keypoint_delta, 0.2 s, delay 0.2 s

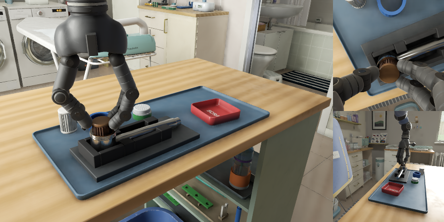R -113 227 459, 3 100 0, 97 -3 24, 26, tips 0 -26 176, 15 23 178, -15 23 178. Camera 321, 1 42 91, 100 -2 0

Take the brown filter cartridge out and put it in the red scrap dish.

R499495502517499518486500479t500516494i500488496m500487496
